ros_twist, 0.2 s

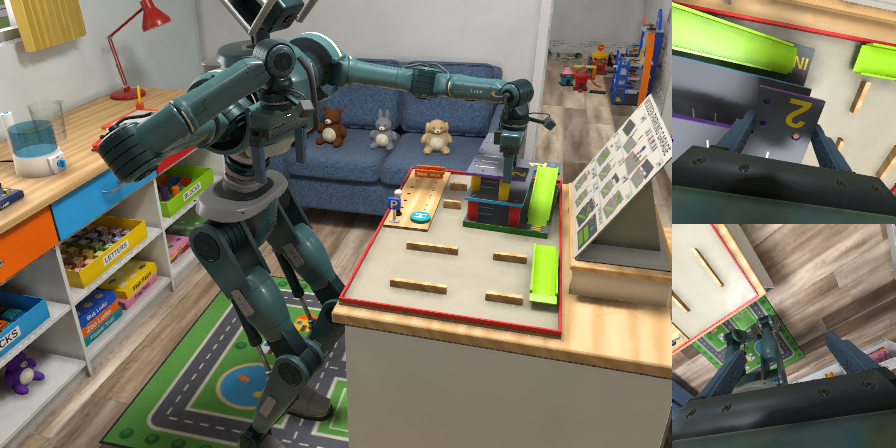R 238 -313 347, 0 -1 -100, -19 -98 1, 110. L 588 245 165, 1 1 -100, 4 -100 -1, 75. Base. Camera 812 -1291 800, -38 80 -46, 91 41 -3

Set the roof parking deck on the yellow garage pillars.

right_twist: {linear: {x: 0.000, y: 0.000, z: 0.000}, angular: {x: 0.00, y: 0.00, z: 0.00}}
right_gripper: {position: 0.110}
left_twist: {linear: {x: -0.001, y: -0.002, z: 0.005}, angular: {x: 0.00, y: 0.00, z: -0.02}}
left_gripper: {position: 0.065}
cmd_vel: {linear: {x: 0.000, y: 0.000}, angular: {z: 0.00}}
